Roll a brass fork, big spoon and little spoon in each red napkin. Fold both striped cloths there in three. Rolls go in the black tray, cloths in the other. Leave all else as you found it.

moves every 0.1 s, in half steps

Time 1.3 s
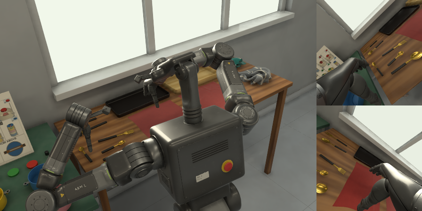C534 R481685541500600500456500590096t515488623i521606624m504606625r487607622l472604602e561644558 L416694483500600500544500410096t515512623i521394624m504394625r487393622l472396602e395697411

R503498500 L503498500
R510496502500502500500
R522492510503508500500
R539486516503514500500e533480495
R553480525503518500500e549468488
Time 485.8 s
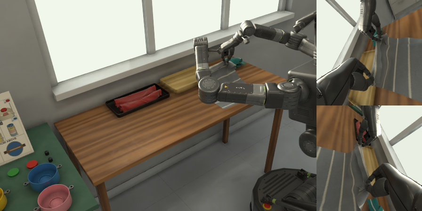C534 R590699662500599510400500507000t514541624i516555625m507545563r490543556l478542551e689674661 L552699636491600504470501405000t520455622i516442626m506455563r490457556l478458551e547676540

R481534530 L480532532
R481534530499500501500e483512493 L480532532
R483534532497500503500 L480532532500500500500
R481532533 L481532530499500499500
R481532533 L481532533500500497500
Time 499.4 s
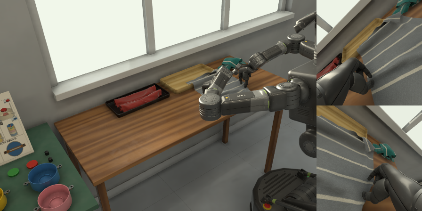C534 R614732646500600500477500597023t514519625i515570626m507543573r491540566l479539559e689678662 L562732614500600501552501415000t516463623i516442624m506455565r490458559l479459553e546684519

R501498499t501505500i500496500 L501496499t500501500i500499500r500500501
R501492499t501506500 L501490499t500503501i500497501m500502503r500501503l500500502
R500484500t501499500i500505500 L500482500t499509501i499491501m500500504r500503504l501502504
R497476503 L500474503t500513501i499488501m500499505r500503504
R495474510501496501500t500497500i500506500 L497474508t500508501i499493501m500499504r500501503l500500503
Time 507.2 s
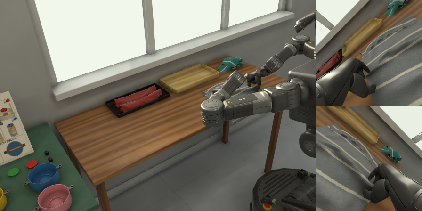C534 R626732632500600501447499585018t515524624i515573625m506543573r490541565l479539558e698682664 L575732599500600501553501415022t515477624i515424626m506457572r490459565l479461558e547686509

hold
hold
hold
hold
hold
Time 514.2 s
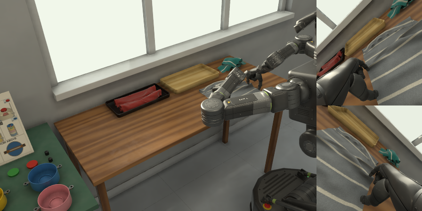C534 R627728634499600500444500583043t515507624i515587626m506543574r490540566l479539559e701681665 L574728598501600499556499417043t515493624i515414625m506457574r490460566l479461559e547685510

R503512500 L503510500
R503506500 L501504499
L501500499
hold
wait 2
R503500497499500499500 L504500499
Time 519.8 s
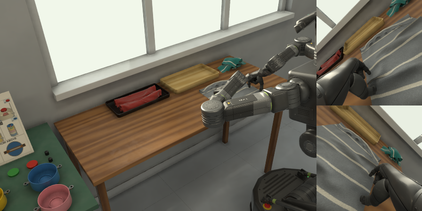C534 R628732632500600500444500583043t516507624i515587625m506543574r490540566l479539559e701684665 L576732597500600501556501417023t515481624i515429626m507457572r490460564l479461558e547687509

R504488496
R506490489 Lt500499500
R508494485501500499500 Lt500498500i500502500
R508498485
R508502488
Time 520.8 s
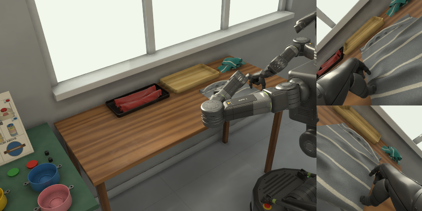C534 R630732628501600500444500583044t516507624i515588625m506543574r490540566l479539559e699685665 L576732597500600500556500417022t515480625i515429626m507457573r490460564l479461558e547687510

hold
R501498499
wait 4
R501502499
hold
R503504500
R503504500
hold
hold
Ri500499500
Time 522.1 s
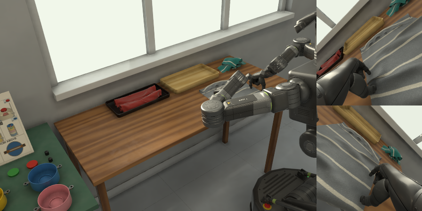C534 R630732628500600500444500583044t515506624i515588625m506543574r490540566l479539559e699685665 L576732597500600500556500417021t515480625i515429626m507457573r490460564l479461558e547687510

Rt499499500
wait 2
Rt500502500i500498500 Lt500495499i500506499
Rt500508500i500493500m500500499r500500499l500500499 Lt500493499i500508499m500500497r500500497l500500498
Rt500513500i501488500m500500497r500500497l501500497 L503502497t500493499
R503502500t500515500i501486500 L503502497m500500497l501500498
Rt501515499i501487499m500500497r500500497 Lt500499500i500502500
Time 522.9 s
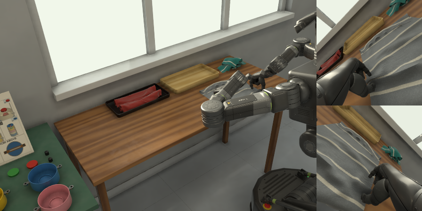C534 R630732628501600500444500583031t515514624i515578625m506543571r490540564l479539557e699685665 L576732597500600500556500417012t515473624i515436625m507457569r491460562l479461556e547687510

R503502500t501512499i501490499m500500497r500500497l501500497 Lt500501500i500498500m500500502r500500501l500500501
Rm500500497 Lt500502501i500496501m500499503r500500502
R503502500500500500500t500504500i500498500m500500497r500500497 L501504499t500502501i500495501m499499504r500501503l500501502
Rt500501500m500500499r500500499 Lm499500502r499500502l500500502
Rt500497500i499503500m500500502r500500502l500500501 Lm500500502r499500502
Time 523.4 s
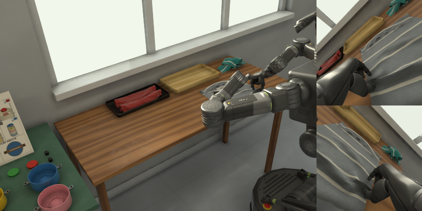C534 R630732628501600500444500583016t515525624i516569625m506543567r491540560l480539554e699685665 L576732597500600500556500417013t515474624i516435625m506456573r490460564l479461558e547687509

Rt500494501i499506501m500500506l500501504 L501502499i499495500l500500502
Rt499493501i499507501m500500506r499501504 Lr500500501
Rt499493501i499507501r499501503l500500503 Lm500500501
Rt500493500i500506500r500500502 Li499497501
Rt500494500r500500502l500500501 Lt499502500
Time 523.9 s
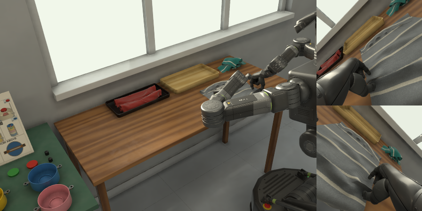C534 R630732628501600500444500583026t515519624i515575625m506543574r490541565l479539559e699685665 L576732597500600500556500417015t515474624i515431625m507456574r490460566l478461560e547687509

Ri500504500l500500501 Lt500496499i500501500l501500499
Rt500497501r500500501 Lt500491498i501507498m500500497r500499498l501499498
Rt500500501i500501500 Lt501489498i501509498r500500497l501500497
Rt501507500i501494500m500500499r500500499l500500499 L504502499m500500497r500500497l501500497
R503504497t501512499i501488499m500500497r500500497l500500497 L504502499t500497500i500503500m500500497r500500497l501500497
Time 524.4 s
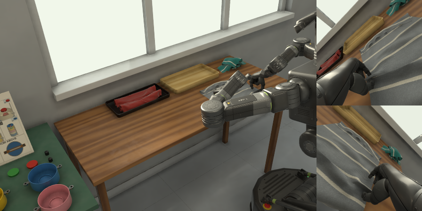C534 R630732628501600500444501583028t515517625i515577625m506543574r490541566l479539559e699685665 L576732597500600500556500417002t516465623i516438624m507457571r490460563l479461557e547687509

Rt501514497i501487498l501500497 Lt500500501i500499501m500500497r500500497
R503502500t501511498m500500497r500500497 Lt500501501m500500497r500500497l500500498
Ri500497500m500500497r500500497l501501498 Lr500499498l500499499
Rt500500501i500501501m500500497l500500498 L503504500r500499500
R501502499i499502501m500500497r500500497l500500498 Lt499502501i499498501m500500501r500499501l500500501
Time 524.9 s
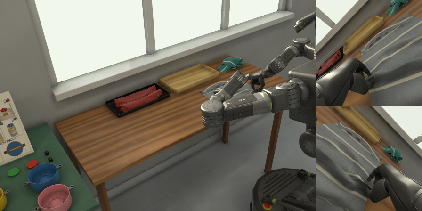C534 R630732628501600500444501583009t516530623i516565624m506543569r490540562l479540556e699685665 L576732597500600500556500417002t516465623i516439624m507456568r490459560l479460554e547687510

Rm500501498r500501498l500501499 Lm500500502r500500502l500500502
Rm500501500r500501500l500501500 L501502499m500500503r500500502
Rt500498501m500500502r500500502l500500501 L501502499r500500502l500500502
Rt500497501i500502501m500500502 Lm499500502r500500502
Rt500495501i500504501m500500502r500500502l500500502 Lt500504501i500497501m499500502r500500502l500500502
Rt500492501i500506501m500500502r499500503l500500503 Lt500507501i500495501m500500502r500500502
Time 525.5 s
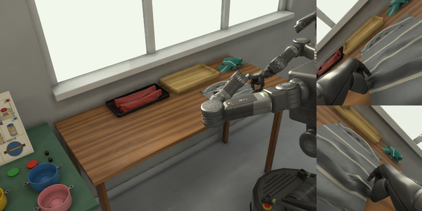C534 R630732628501600500444500583011t515529623i516567625m506544569r490541562l478540556e699685665 L576732597500600500556500417003t515466624i516438625m506457572r490459564l478460558e547687510

R503502500t499491501i499507501m500500502r499501503 Lt500508501m500500502r500500502l500500502
Rt500491501i499507501m500500502r500500502 Lt500508500i499494500m500500502
Rt500492501i499506501m500500502r500500502l500500501 Lt500507500i499494501
Ri499506500m500500502 Lt500507500l501501501
Rt500495500m500500502r500499501 Li499495501
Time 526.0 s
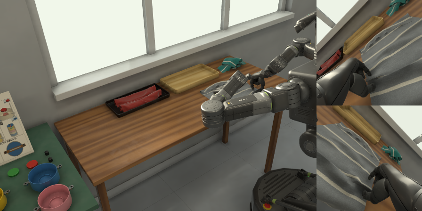C534 R630732628501600500444500583023t515520624i515573626m506544572r490541565l478540558e699685665 L576732597500600500556500417013t515474624i515435625m506457574r490459565l478461559e547687510

R504502499t500504500i500496500m500500502l501499501 Lt501497500i500499500
Rt500510499i501489499m500500499r500500498l501499499 Lt501490499i501505499m500500499r500500499l500500498
Rt501515497i502484497m500500497r500500497l501500497 Lt501485497i501510497m500500497r500500497
Rt501513497i502487497 Lt501487497i501510497l501500497
Rt501510498i501491498m500500497r500500497l501501497 L504500499t501491498i501507498m500500497r500500497
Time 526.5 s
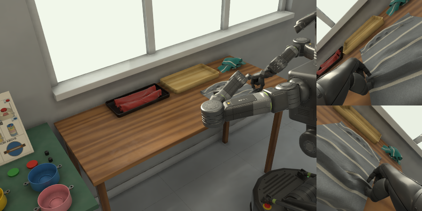C534 R630732628501600500444501583003t516534622i517560623m507544570r490540563l479540556e699685665 L576732597500600500556500417001t516464622i516441623m506457571r490459563l479461557e547687510

R501500499m500500497r500500497 Lm500500497r500500497l501499497
R501502499t500504500i500497500m500500497l500500498 L503500500t500495499m500500497
Rt500501500i500499500m500500497r500500497l500500498 L501502499t500498500i500503500m500500497r500500497l500500498
R503504500t500499501i500501501m500500497l500500498 L501502499t499502501i499499501m500500497r499500497l500500498
Rt500497501i499503501r500501498l500501498 Lt499503501i499497501m500500497r499499498
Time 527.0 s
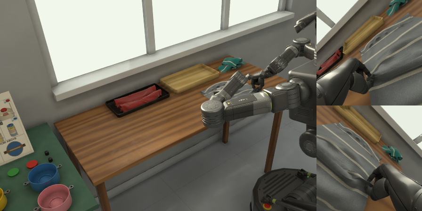C534 R630732628500600500444500583000t516537622i517557623m507544565r490540559l479540553e699685664 L576732597500600500556500417000t516462622i516443623m506457566r490459559l479460554e547687509

Rt500496502i499504502m500501499l500501500 L501504499t499503501i499497501m500499499l500499499
Rm500500502r500501501l500500501 Lt499503501m500499501r500499501l500499501
Rt499495502 Lt499504501i499496501m500500502l500500501
R503504500t499494502i499505502r500500503l500500502 Lt499506502i499495502m500500504r500500504l501501502
Rt499493502i499507502m500498504r500500504l500500503 Lt499508502i499493502m500500505r500501505l501502503
R503504500t499492502m499500507l500500504 L501504499t499508502r500500504l501502503
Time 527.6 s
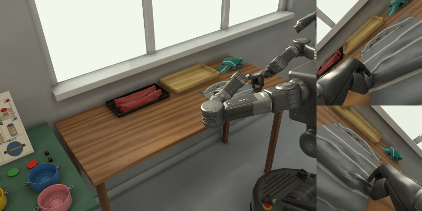C534 R630732628500600500444500583001t515535623i516559625m507542569r490541562l478541556e699685664 L576732597500600500556500417001t515465623i516441624m507456570r490459563l479461556e547687509

Rt500492501i499507501r500500502 Lt500509502i499493502m500499503r500500502
Rt500492502i499507501r500500502 Lt500508502i499493502m500500502r500500502l500500502
Rt500493502i499507501r500500502l500500501 Lt500508501i499493501m500500502
Rt500493502m500500501 Lt500508501i499493501
Ri499505501r500500502l500499501 Lm500500502r500500501l500499501
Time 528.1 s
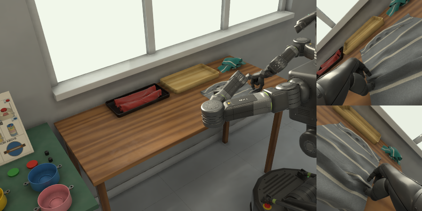C534 R630732628500600500444500583008t515531624i515565625m506544574r490541565l478540558e699685665 L576732597500600500556500417010t515471624i515436625m507456573r490459565l479462559e547687509

Rt500492501r500499501 Lt500506501i499494502
Rl501499501 Lt500506501
Ri499503500
Ri499502500 Li499495501
Rt500495501 Lt500502501
Rt500501500i500497500 Lt501501500
Rt500508498i501492498m500500498r500500498l500500498 L501506499t501496500i500501500
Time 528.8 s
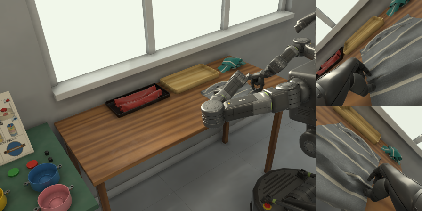C534 R630732628500600500444500583012t515528624i515566625m506544574r490540566l479539559e699685665 L576732597500600500556500417014t515474625i515435626m507456575r490459566l479461559e547687509

R504504499t501513497i502487497m500500497r500500497 L501504499t501494499i501506499m500500499
R503502500t501513497i502488497m500500497l501500497 L501502499t501489497i502511497m500500497r500500497l500500498
Rm500500497r500500497 Lt501486496i502514496l501500497
R501498499t501505499i501496499m500500497r500500497l501501498 Lm500500497r500500497
Rt501506499i501495499m500500497r500500497l500500498 Lm500500497r500500497l501499497
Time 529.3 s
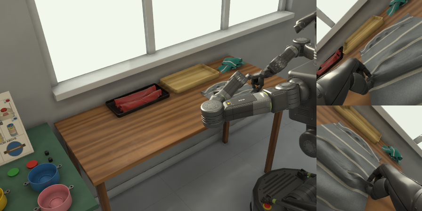C534 R630732628501600500444501583000t516539622i517555623m506544570r490540562l479540556e699685665 L576732597500600500556500417000t516463622i517446623m507456572r490459563l479461557e547687509

Rm500500497r500500497l500500498 Lt500495499m500500497r500500497
R503500500t500506498i500494498m500500497r500500497l500500498 Li501506498m500500497r500500497l500500498
R503502500t500507498m500500497l500501498 L503500500t500494499m500500497r500500497l500500498
Rm500500497r500501498l500501498 L503502500i501507498m500500497l500500498
Rm500500497l500501498 L503504500t500494498m500500497r500499497l500499498
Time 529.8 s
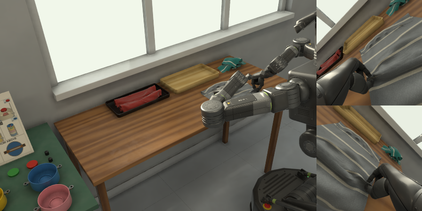C534 R630732628501600500444500583000t516539623i516555623m506544565r491540558l479540553e699685664 L576732597500600500556500417000t516462623i516445624m507456567r490459559l479460553e547687510

Ri501494498m500501498 Lt500493498i501508498m500500497l500499498
Ri501493498m500501498r499501499l500501499 Lm500500497
L501502499m500499498r499499499l500499499
Rt500507498r499501499 Lt501492498i502508497
Rt500508497i501492497r500502499 Lr499499499
L503502500t500491497i501509497r500499499
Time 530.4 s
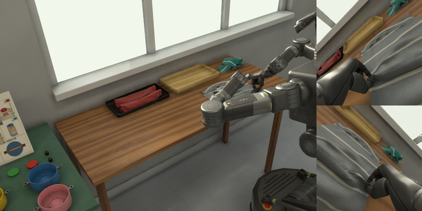C534 R630732628501600500444500583000t516539623i516554624m506545563r490542556l478542551e699685665 L576732597500600500556500417000t516462623i517446624m507455563r490458556l478458551e547687509

L503502500t500491497i501509497
hold
hold
R500494503 L501494501
R500484506 L500484503
R497470508 L498468504
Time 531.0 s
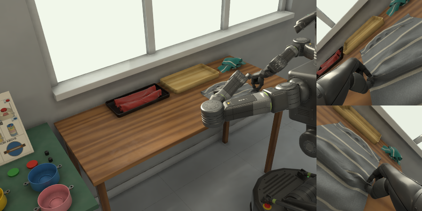C534 R630731629501600500444501583000t516539623i516554624m506545563r490543556l478542551e699685665 L576731597500600499556499417000t516462623i517446624m507455563r490457556l478458551e547687510

R497458511 L497456506
R495450512 L495448507
R493446517500500503500e507466502 L494446508
R492446518e507452502 L494444511503500500500
R492446518503500503500e508440500 L494446511504500502500
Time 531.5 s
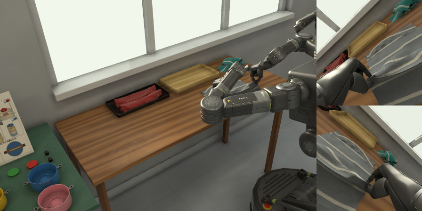C534 R628720632500600500444500583000t516539623i516554624m506545563r490543556l478542551e700677665 L574719599500600500556500417000t516462623i517446624m507455563r490457556l478458551e546683512

R489446518506502503500e506446500 L492444512506500503500
R489444518 L491444514504500504500
R491446519503500503500 L492446515504500504500
R489446521504500504500 L491446517
R489446521506500503500 L492444515504500502500
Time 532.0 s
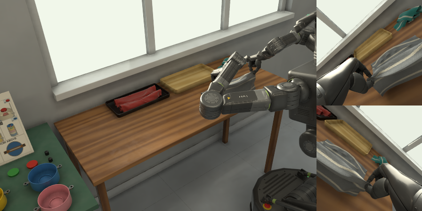C534 R625707637497600503444496583000t516539623i516554624m506545563r490543556l478542551e701667665 L571706603497600504556505417000t516462623i517446624m507455563r490457556l478458551e546679515

R489446518506500503500 L491444514506500503500
R492448518 L492446512506500503500
R491446519504500504500 L491446514504500504500
R491446519506500503500 L494444514504500504500e499478517
R492444515506500503500 L494444514506500503500e502474517
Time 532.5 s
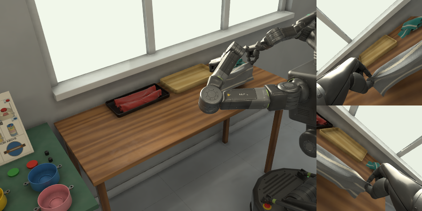C534 R622695642495600507444492583000t516539623i516554624m506545563r490543556l478542551e702661664 L568694606495600507556509418000t516462623i517446624m507455563r490457556l478458551e546675519

R495444512507500505500 L495442510507500505500
R495442510508500506500e505468493 L497442508508500506500
R495442510508500506500 L497442508508500506500
R497442508508500506500 L497444508508500506500
R497442508508500506500 L497444508508500506500
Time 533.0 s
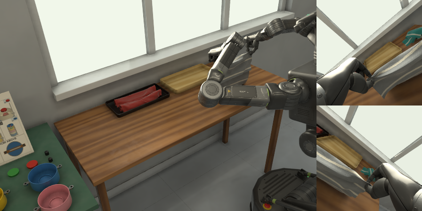C534 R619680645491599513445484582000t516539623i516554624m506545563r490543556l478542551e702653662 L566679609491599514555517418000t516462623i517446624m507455563r490457556l478458551e546670522

R498442507508500506500 L498444507508500506500i501510496
R498448507508500506500 L498448507507500505500
R500454506507500505500 L498452504507500505500
R498462504506500503500 L498462504506500503500
R500470503 L500472503
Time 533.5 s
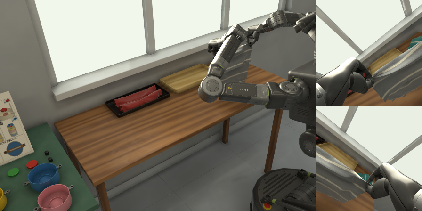C534 R618668647487597519446477581000t516539623i516554624m506545563r490543556l478542551e702648660 L565668611487597519555523420000t516462623i516446624m507455563r490457556l478458551e546666525

R501484501503500503500 L501484501501500501500
hold
hold
hold
hold
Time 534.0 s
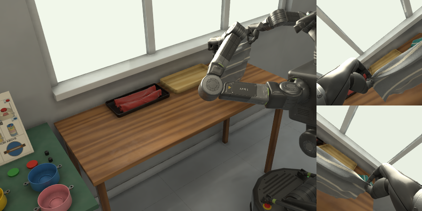C534 R618666648486597520446475580000t516539623i516554624m506545563r490543556l478542551e702647660 L565666611486597520554524420000t516462623i516446624m507455563r490457556l478458551e547665526

hold
hold
hold
hold
hold
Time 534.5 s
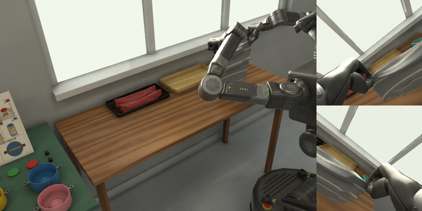C534 R618666648486597520446475580000t516539623i516554624m506545563r490543556l478542551e702647660 L565666611486597520555524420000t516462623i516446624m507455563r490457556l478458551e547665526

hold
hold
hold
hold
hold
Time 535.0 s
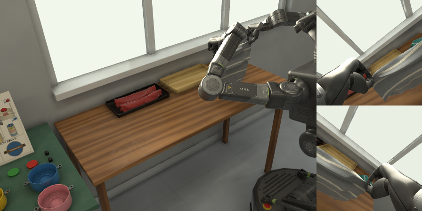C534 R618666648486597520446475580000t516539623i516554624m506545563r490543556l478542551e702647660 L565666611486597520555524420000t516462623i516446624m507455563r490457556l478458551e547665526

hold
hold
hold
hold
hold
hold
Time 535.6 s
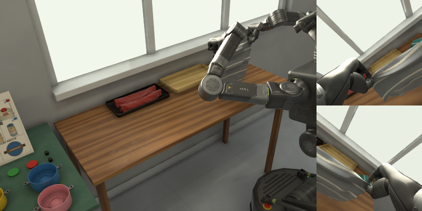C534 R618666648486597520446475580000t516539623i516554624m506545563r490543556l478542551e702647660 L565666611486597520555524420000t516462623i516446624m507455563r490457556l478458551e547665526

hold
hold
hold
B502503500
B510511500
B521523500
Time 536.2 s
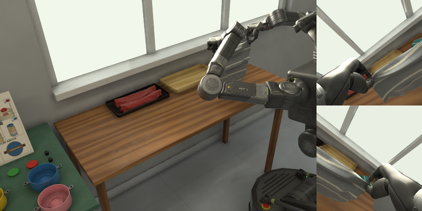C534 R617665648485597521446475580000t516539623i516554624m506545563r490543556l478542551e700647660 L564665611486597520554525420000t516462623i516446624m507455563r490457556l478458551e545665526

B530533499
B535539499
B534538500
B529532500
R510494496500500500500 B518520500
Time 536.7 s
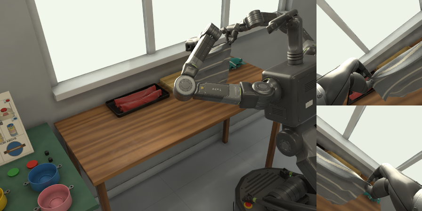C534 R589666652487597520446476580000t516539623i516554624m506545563r490543556l478542551e676648663 L536667615487597520555524420000t516462623i516446624m507455563r490457556l478458551e521665530

hold
hold
hold
hold
hold
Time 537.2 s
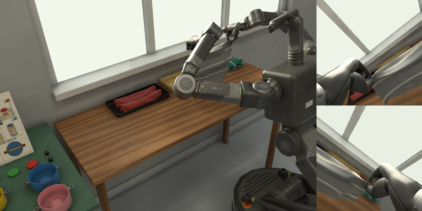C534 R591665651486597520446475580000t516539623i516554624m506545563r490543556l478542551e674647663 L538665615486597520554525420000t516462623i516446624m507455563r490457556l478458551e518665530

hold
hold
hold
hold
hold
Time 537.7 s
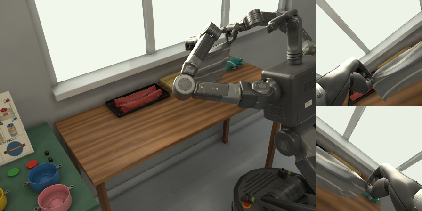C534 R590666651486597520446476580000t516539623i516554624m506545563r490543556l478542551e674647663 L537666615486597520554524420000t516462623i516446624m507455563r490457556l478458551e518665530

hold
hold
hold
hold
hold
